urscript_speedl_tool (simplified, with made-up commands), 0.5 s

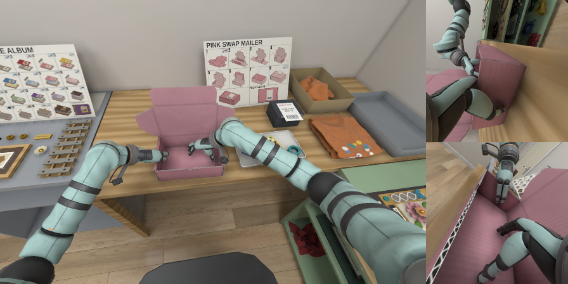R -33 556 373, -4 100 2, -94 -4 33, 81, tips 8 -8 103, 18 88 105, 3 90 105. L -190 544 359, 2 84 54, -99 9 -10, 5, tips 12 -33 103, 17 -51 104, 4 -51 106. Base. Head -8 43. Camera 1349, 2 78 63, 100 -2 0

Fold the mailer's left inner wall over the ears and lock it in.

right: speedl(in_tool([0.000, 0.000, 0.000, 0.00, 0.00, 0.00]), a=5)
right: rq_move(2)
right: set_thumb([0.014, -0.006, 0.000])
right: set_index([0.000, 0.000, 0.000])
right: set_middle([0.000, 0.000, 0.000])
left: speedl(in_tool([0.001, -0.001, 0.001, 0.00, 0.00, 0.00]), a=5)
left: rq_move(218)
left: set_thumb([-0.006, 0.039, 0.013])
left: set_index([0.000, -0.017, 0.003])
left: set_middle([0.001, -0.027, 0.007])
set_base([0.000, 0.000, 0.000])
set_head([0.00, 0.00])
